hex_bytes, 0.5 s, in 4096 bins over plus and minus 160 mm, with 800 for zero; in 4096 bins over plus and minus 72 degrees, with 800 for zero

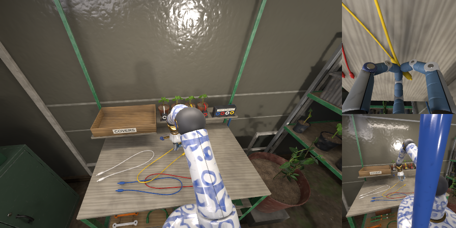R 51 725 565, 17 99 2, 37 -8 93, 0, tips 0 -5 133, 10 7 133, -6 2 133. Base. Camera 794, 0 62 79, 100 0 0

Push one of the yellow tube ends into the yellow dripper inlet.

76E84A5A27CE81776CD1E80081F7D47D67E07AC8317EA7A9800800800
